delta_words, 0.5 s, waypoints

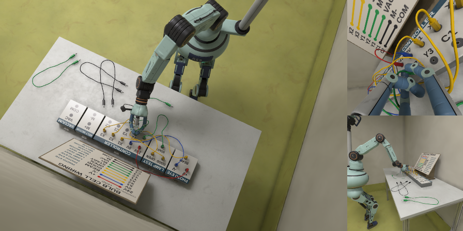R -34 1436 360, -16 48 -86, 10 88 47, 14, tips 0 28 102, 6 4 147, -9 4 146. Base. Camera 1531, 11 95 30, 99 -11 0

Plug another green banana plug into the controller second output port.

R right 1 up 5 away 2 tipaway 0 open 3t500500500i508506499m499507500
